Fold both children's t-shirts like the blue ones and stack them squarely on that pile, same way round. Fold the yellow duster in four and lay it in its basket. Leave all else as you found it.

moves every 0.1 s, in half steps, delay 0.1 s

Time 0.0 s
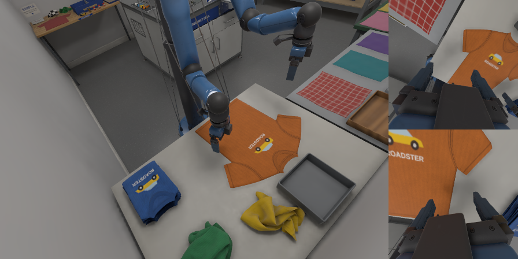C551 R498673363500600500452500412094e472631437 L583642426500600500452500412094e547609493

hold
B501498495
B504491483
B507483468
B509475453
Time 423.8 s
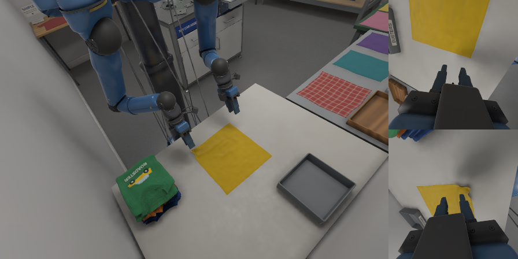C551 R464675363524592470447538576031e381645415 L519675407523593470443538573033e491646499

R510484463505496507500 L534486482506500505500
R508490472504496505500 L525490486505498503500
R504496484 L513494493504498502500
hold
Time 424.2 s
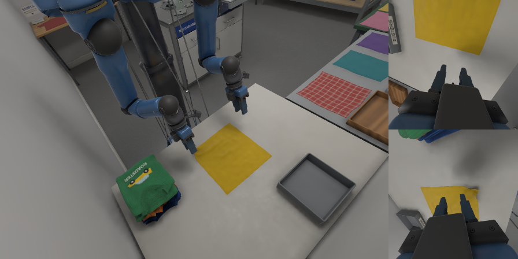C551 R466672355520595476442531575034e395649412 L526672403519595475441531575034e490649486

hold
R499498502
hold
hold
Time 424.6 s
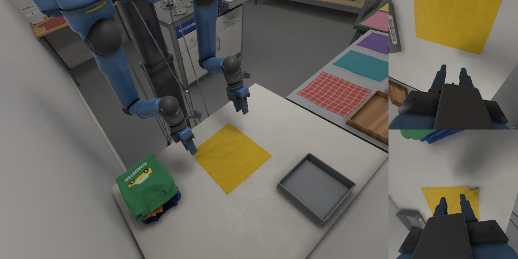C551 R466672354520595476442531575034e396649412 L526672403519595476441531575034e491650485

L501500498
L501502498
hold
hold
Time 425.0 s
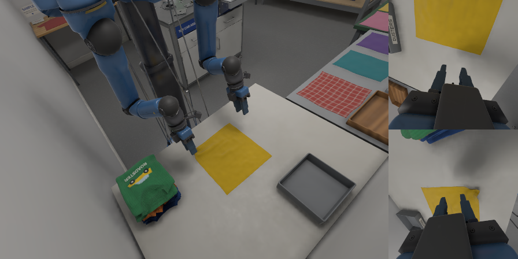C551 R466672354520595476442531575034e395649412 L527672402519595476441531575034e491650485

hold
R513502489503500504500 L507500486502500501500
R526504475504500505500 L514502469505500503500
R540506462506500505500 L522506453508500506500
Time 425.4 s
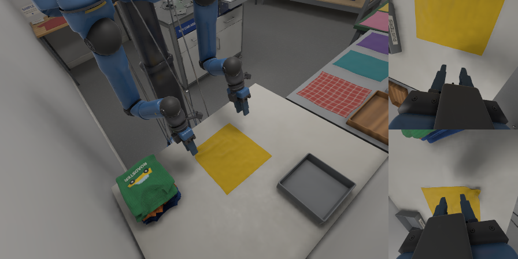C551 R467672353518595477441530575034e397650410 L528672400518595477441530575034e491650483

R549510453509500509500 L529510441509500509500
R555516447511500510500 L532514433509500509500
R555520447511500508500 L533518432511500508500
R553522451511500508500 L531522433511500508500
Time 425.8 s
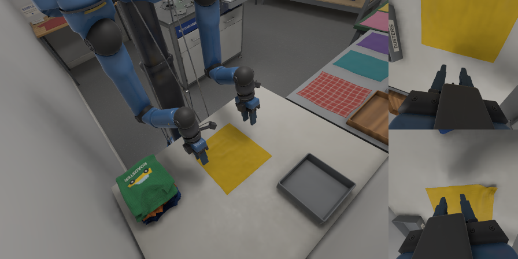C551 R478675342512598484440520577034e413652399 L534675387512598484439520577034e498652465

R552524453511498510500 L530524434511500508500
R549526453511498510500 L532526435511500510500
R548528455511500508500 L531528437511500510500
R547532457511500508500 L530532439511500510500
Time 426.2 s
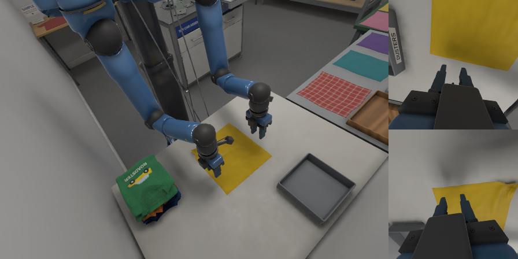C551 R489681331505600493438508578034e428650386 L540681372505600494438508578034e506650447

R544534460511500510500 L529534441511500508500
R539536464511500510500 L528536447511500508500
R535536468511500508500 L522536453509500509500
R525532477510500507500 L517532464507500508500
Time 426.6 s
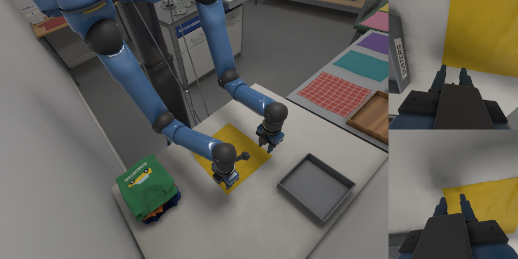C551 R499689322497600503438496578034e440644375 L546689359498600503438496578034e514643430

R517524484506500505500 L513524475506500505500
R508512493 L506512489
hold
hold
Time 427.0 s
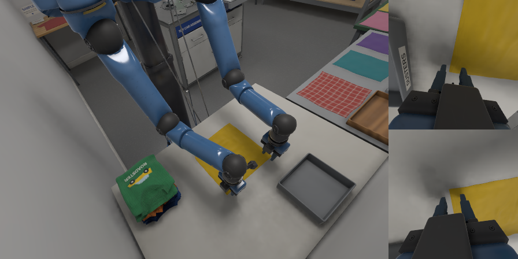C551 R502694319494600507438491578034e447640368 L549694354494600507438491578034e518638422

hold
L500500500
hold
R500508500 L500506500
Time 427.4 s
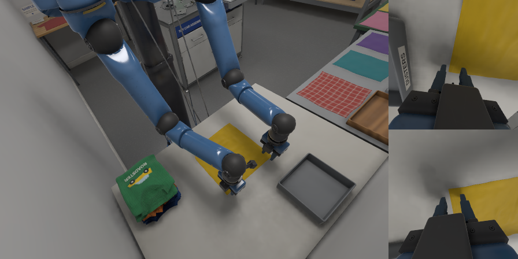C551 R502694319494600507438491578034e446640369 L548694354495600507438492578034e518638423

R500518500 L500518500
R497524501 L499526502
R497524501 L500524500
R498518499
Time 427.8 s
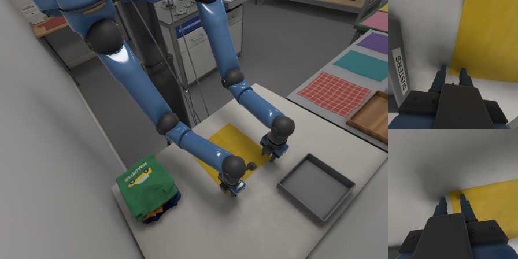C551 R502698319494600507438491578034e446640369 L548698354495600507438491578034e518638423

R500510500 L500502500
R500506500 L500502500
L500506500
L500508500
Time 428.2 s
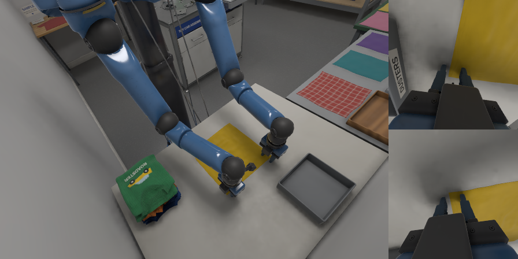C551 R502699319495600506438492578033e446640369 L548699354495600506438492578034e518638423

L500510500
R499504502502500501496 L499510502502500501495
R498506504 L498508504
R496506503502500501490 L497508505502500501490
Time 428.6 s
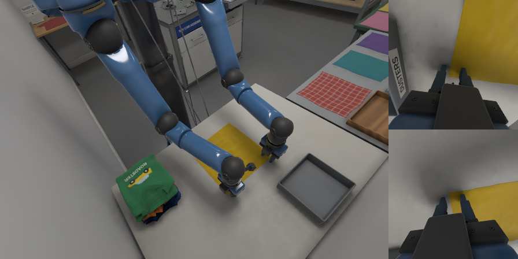C551 R502699319495600506438492578034e446640369 L548699354495600506438492578034e518639423

R495506506 L495506506
R493504510501500503495 L493506510504500502492
R490504511 L492506511
R490504511502500501494 L491506513502502501494
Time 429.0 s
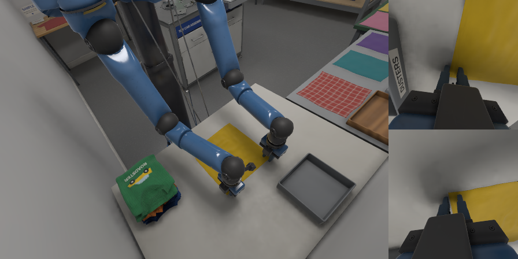C551 R502699319495600506438492578021e445641370 L548699354495600506438493578020e517639423

R493504510 L490506511
R494504508501500503493 L490506511504500502493
R494504508 L493506510
R494504508502500501496 L494506508502500501496
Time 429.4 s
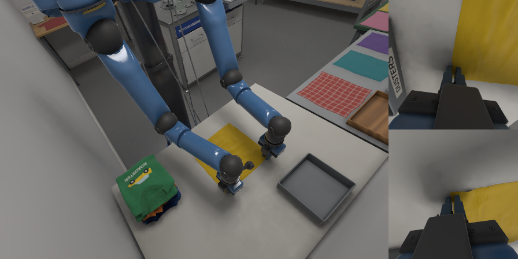C551 R500699321495600506438492578010e444642371 L547699356496600506438493578010e516640425

R495504506 L494506508
R495504504
L497506505
R497506501 L498506504
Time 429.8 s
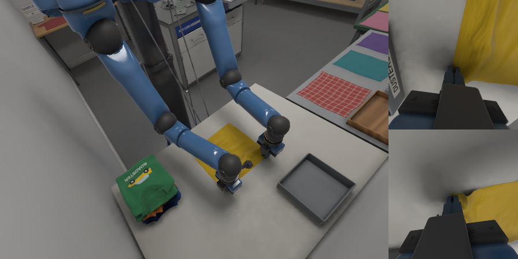C551 R500699322495600506438492578004e443642371 L546699357495600506438492578006e516641426

hold
L499508502502500501500
L499506502
L499506502502500501490
hold
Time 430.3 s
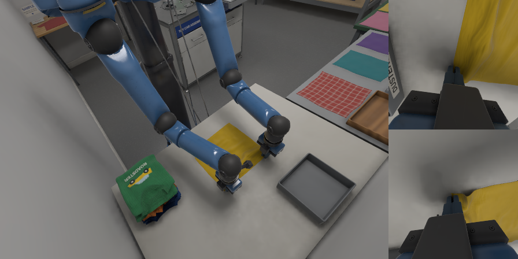C551 R500699322495600506438492578004e443642371 L546699357495600507438492578004e516640426

hold
L499508502500500500500
hold
hold
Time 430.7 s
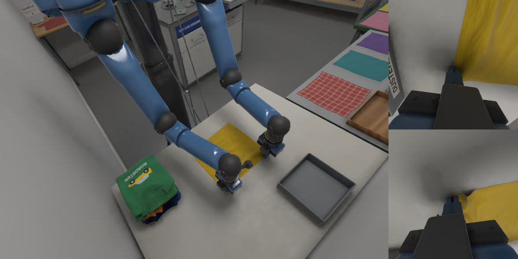C551 R500699322495600506438492578004e443642371 L546699357495600506438492578001e516640426

hold
hold
L499506502
hold
L499508502
hold
hold
hold
hold
L499506502
hold
L499508502
hold
hold
hold
hold
L499506502
hold
L499508502
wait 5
L499506502
hold
L499508502
hold
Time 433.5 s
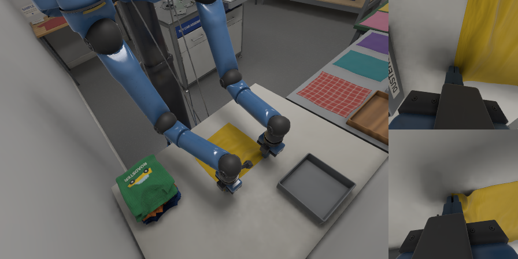C551 R499699322495600506438492578004e443642371 L546699357495600506438492578001e516641426

hold
hold
hold
hold
hold
L499506502
hold
L499508502
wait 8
R499498502500500500500 L499500502500500500500
R497490501496500498500 L498492504497500496500
R498480499494500495495 L498480504494500495500
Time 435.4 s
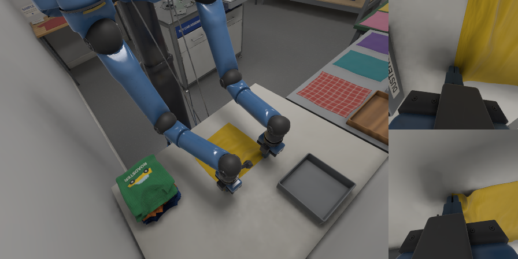C551 R499699322495600506438492578003e443642372 L546699357495600506438492578001e516641426

R498470504494500495500 L498470504494500495500
R497466505492500494500 L495466504492500494500
R495466504490500493500 L495466504490500493500
R493470510490500493500 L493468510491500491500
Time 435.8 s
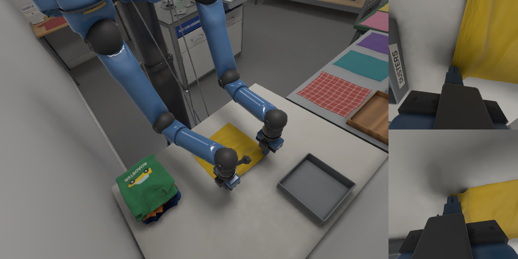C551 R499693322499600501438499578002e440644375 L546693358499600501438499579001e514643430

R492470511490500493500 L491470513491500491500
R488472514490500493500 L488472514490500493500
R487474516492500494500 L488476514492500494500
R488480514494500495500 L491480513494500495500
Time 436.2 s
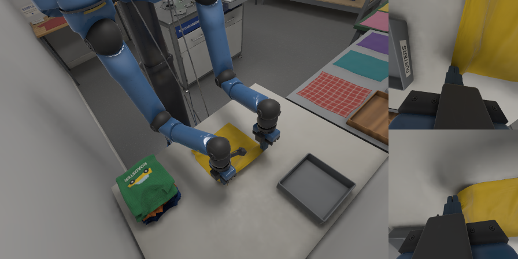C551 R497686325505600493438508578002e435647380 L544686360505600493438509578001e510646436

R493488510496500495500 L492486511496500495500
R495494504 L495494506
hold
hold
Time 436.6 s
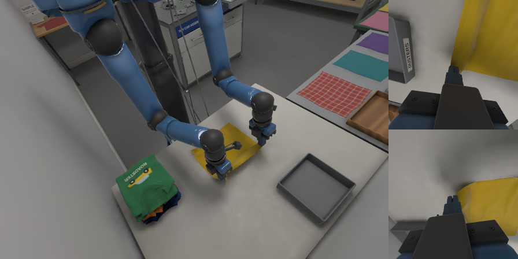C551 R495683327508599490439513578002e432648383 L542683363509599490439514578001e508648440

hold
hold
R496492507496500498500 L496492507498500499500
R492484511496500495500 L491484513495500497500
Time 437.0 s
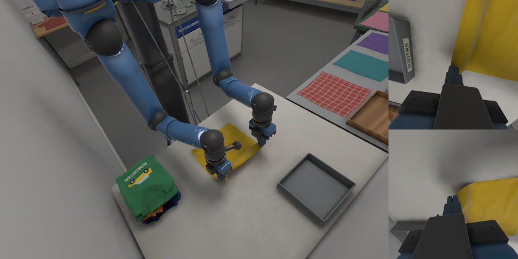C551 R495683327508599490439513578002e432648383 L542683362509599490439513578001e508647440

R485478519492500494500 L485478519492500494500
R480476526490500493500 L480474526492500494500
R478474529490500493500 L475474530490500493500
R476476533490500493500 L473478534489500492500
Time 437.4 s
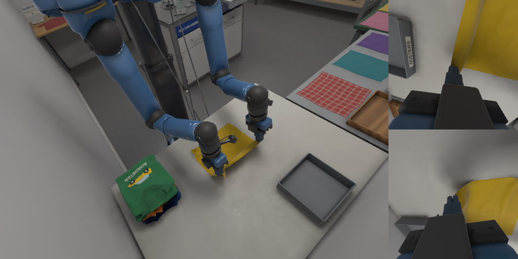C551 R492679331512598484439520577002e427650387 L539679367512598485439519577001e505649446

R473482535489500492500 L473482535489500492500
R472486537489500490500 L473486535491500491500
R472490537489500490500 L472490537491500491500
R469492538490500493500 L471492539490500493500
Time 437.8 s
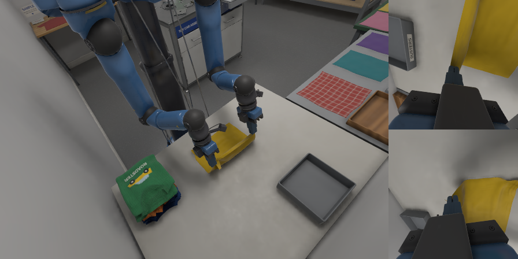C551 R487674339519595476441530575002e417652396 L533675374518595476441530575000e500652458

R469496538490500493500 L468496540490500493500
R471502539490500493500 L469500538491500491500
R471506539490500493500 L471506539490500493500
R469510538491500491500 L471512539490500493500
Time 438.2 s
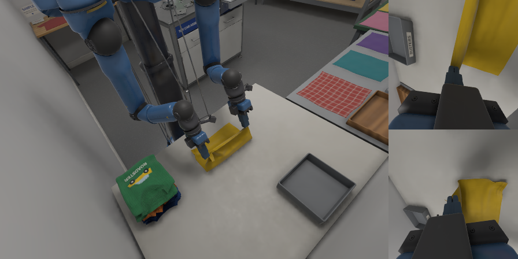C551 R480674348524592469443540572002e404651405 L527674383524592469443539572000e496652473

R472514537493500492500 L470514536490500493500
R473518535492500494500 L473516535492500494500
R473522534492500494500 L475522534494500495500
R473526534492500494500 L474526532492500494500
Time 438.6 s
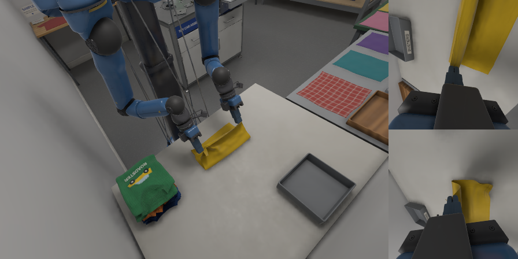C551 R474677356529588463445547569002e387647411 L520677392529588463445547569000e495649490

R474530532492500494500 L474530532492500494500
R476534528494500495500 L477534531494500495500
R479536527496500495500 L481536528496500495500
R480536526 L482536527
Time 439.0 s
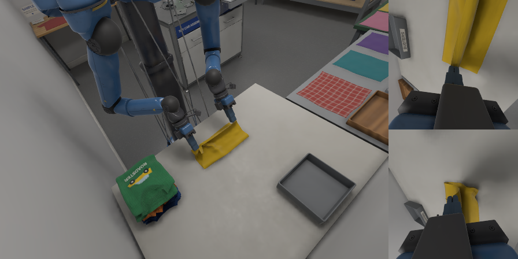C551 R468683363533584458448554566002e373642411 L515683399533584458448554566000e499644503

R484536523498500499500 L482536522498500499500
R485534519498500499500 L485534519
R487528516 L490528515
R492520511 L492520511498502499500
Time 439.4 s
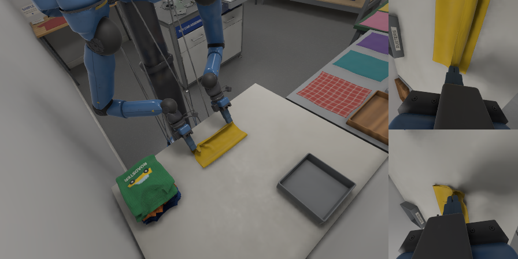C551 R465691369534583456449556565002e365638405 L511691404534583457448555565000e505641509

L495510506
R499502502
R500500500
hold
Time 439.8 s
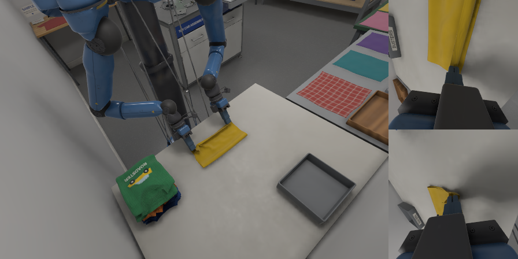C551 R464694370534583456449556565002e364638403 L510694406534583456449556565000e508640510

R501498498
R505490494 L505492496502498501500
R508480489 L509482491504498502500
R513472484504500502500 L513472484503500504500
R518468478505500503500 L516466479503500504500
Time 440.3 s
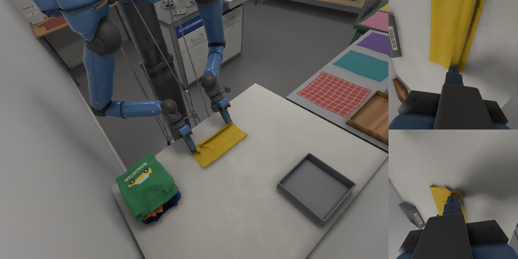C551 R465692369534583456449556565002e365638405 L511692405534584457448555566000e505641509

R523464474504500505500 L519464476505500503500
R523462469504500505500 L523464474507500504500
R527464466506500505500 L525464470506498505500
R527466466508500506500 L527464466508498506500
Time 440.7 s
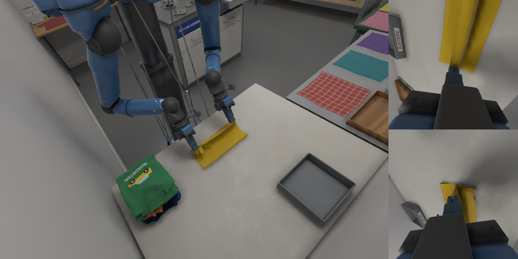C551 R469684363532586460447552567002e375643411 L515684400531586460447551568000e498644502

R529466466508500506500 L527466465510500507500
R531468462509500509500 L528468463510500507500
R531472462509500509500 L531474462510500507500
R532480460510500507500 L532480460510500507500
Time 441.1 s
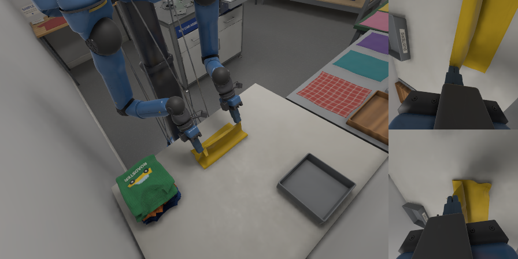C551 R475677355527590465444544570002e392649410 L521677392527590466444543570000e495650486

R536488458510500507500 L536488458510500507500
R537496454509500509500 L537496454510500507500
R539502451509500509500 L538502452510500507500
R537502454508500506500 L537504456508500506500
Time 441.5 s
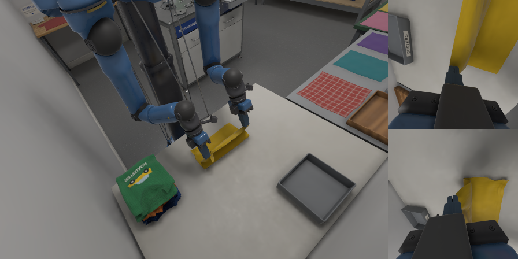C551 R483674345522594472442535573002e409652401 L529674382521594473442534574000e497652468

R523504474 L523504474
R504506497 L502504496
R482506522494500495500 L479506523494498495500
R465510541489500490500 L465510541489500490500
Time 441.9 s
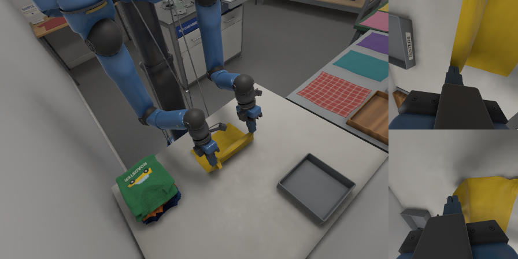C551 R488675339519595476441530575002e417652396 L533675376518596477441529575000e500652459

R459514549488500489500 L459512549488500489500
R462516548488500489500 L462516548488500489500
R465522541489500492500 L464522542489500492500
R470526536490500493500 L470528536489500492500
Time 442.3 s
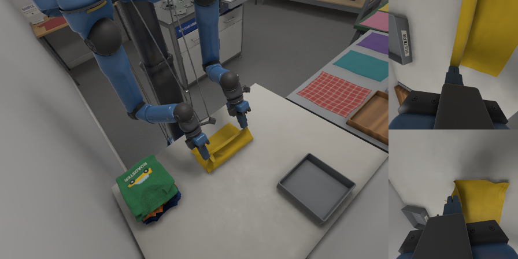C551 R480678349526591468444542571002e400651407 L525678386526591469443541572001e495651478

R473530535491500491500 L472532533490500493500
R472534533491500491500 L471534534490500493500
R472534533490500493500 L471534534490500493500
R474534532490500493500 L472534533490500493500
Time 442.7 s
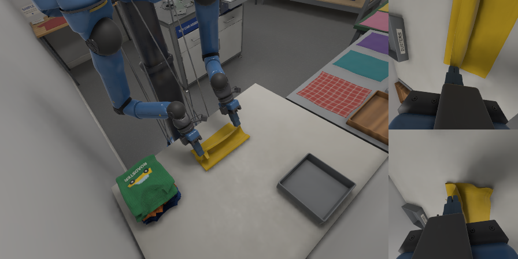C551 R474685357531587461446550568002e383646412 L519685394531587461446550568000e496647495

R476534528492500494500 L476534528492502494500
R479534523492500494500 L481532524494502495500
R484528519494500495500 L485528519496500495500
R488520514497500496500 L488520514495500497500
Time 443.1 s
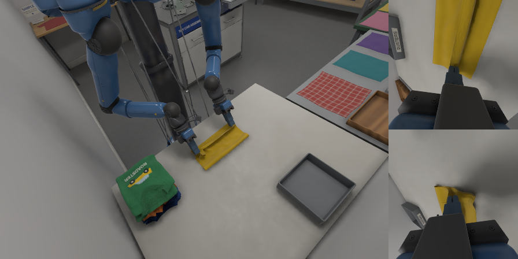C551 R469692363535582455449557564002e371641410 L514692400535583456449556565000e502643506

R495510506 L494510508
hold
L500500500
hold
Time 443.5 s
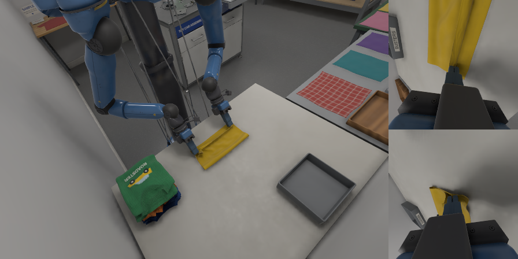C551 R467695365537581454450559563002e368639408 L512695402536581454450559563000e505641508

hold
R493500505504500505515 L495502504507500504516
R486502510511500510519 L490502511512500506520
R484502510512500511500 L490500511513500509500
R486500506512500511500 L490500511512500511500
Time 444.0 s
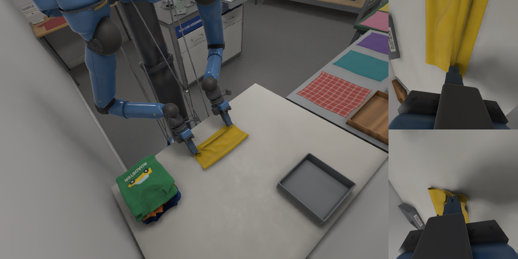C551 R465696366534584457448555566002e368639409 L511696404534584458448554566005e505642507

R484502510512500511500 L488502514512500511500
R478502516514500512500 L485504519514500512500
R478502520512500511500 L482502522512500511500
R480498521512500511500 L482498522513500509500
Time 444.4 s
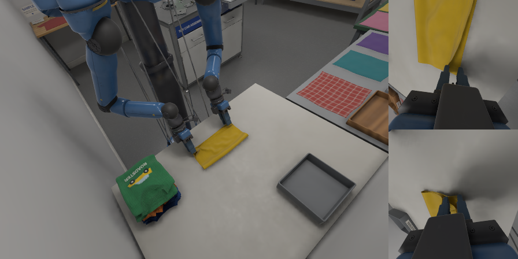C551 R462696369527590466444543571021e370640412 L508696407527590467444543571020e503643506

R485494517511500508500 L485492519511500508500
R490488511508500506503 L489488512508500506503
R493478505506500505500 L495480506506500505500
R496472503504500505505 L496472503504500505505
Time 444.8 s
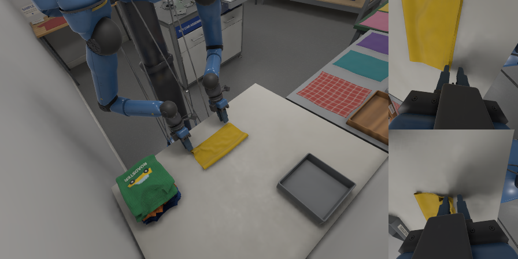C551 R458695373521594473442534574021e370640413 L505695411521594474442533574020e503643505

R500470500503500504500 L500470500504500502500
R503472499 L501472498504500502500
R505474496504500502500 L505472496
R505474494504500502504 L505474494502500501504
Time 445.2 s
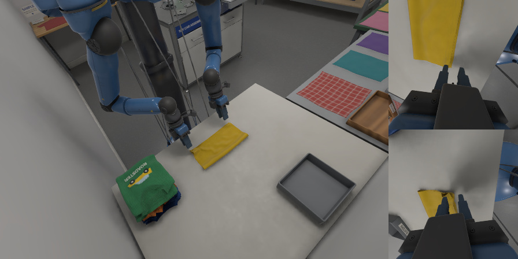C551 R458688373519595476441531575026e372641413 L505688411519595477441530575025e501644503

R506474492 L507474490504500502500
R507476490501500503500 L510476489
R506486492 L505486494
L501496498
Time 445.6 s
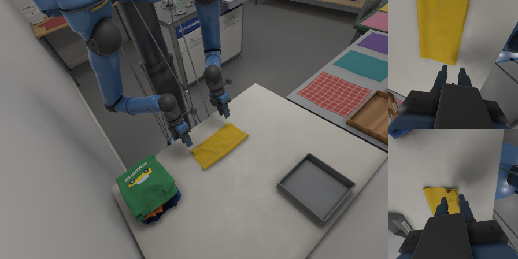C551 R459683371517596478440528575030e377643414 L507683409518596479441528576029e499646499

hold
hold
R509500505502496501500 L510500503498494504500
R520500510501488503500 L521498507497488505500
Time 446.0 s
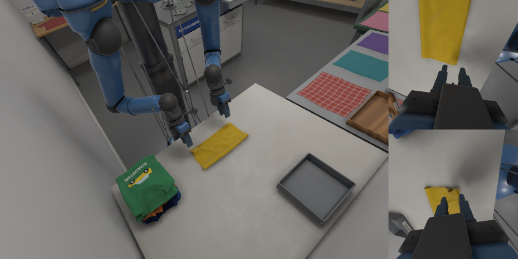C551 R460682371517596478440528575030e378644413 L507682409518596479441528576029e499646499

R531500514500482504500 L531496509497482505500
R538500518499478506503 L538496513497476505503
R544502519500474509500 L544496516496474507500
R546502520500472509500 L548496516495472509500
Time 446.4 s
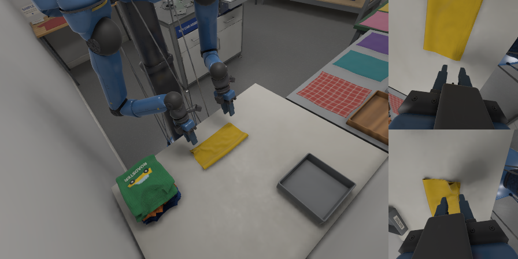C551 R466682373517597480430526567030e383646408 L513682411516596479430526566029e493645500

R545502521501470507500 L547496513495472509500
R545504521501470507500 L545496512495472509500
R544504519501472507500 L544496514495472509500
R543502520500472509500 L544496514496470507500
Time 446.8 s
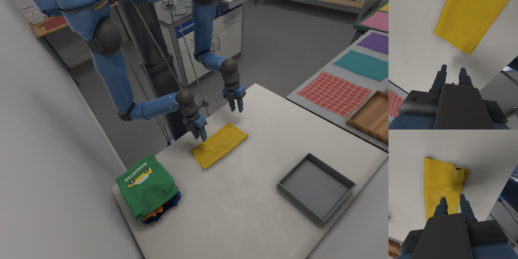C551 R476683378514598483416521549033e393650403 L524681414514597479416522549032e484646496

R543502520500472509500 L544496511496470507500
R543504518501472507500 L540496510495472509500
R540506519501470507500 L538496509496472507500
R540506519501470507500 L538496509496472507503
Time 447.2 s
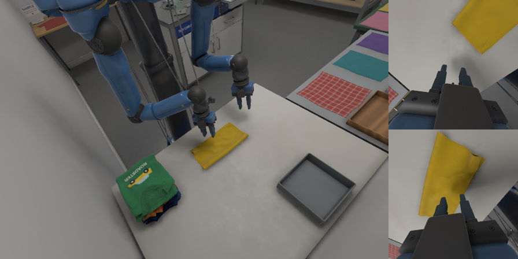C551 R486684382511598486406515530033e405652400 L533680416512597478406518528032e479647489

R540504519503472506500 L537496506496472507500
R538504518503472506503 L535496507496472507500
R538508518502470505500 L535496507497472505500
R538508518502470505500 L535496507497470505504
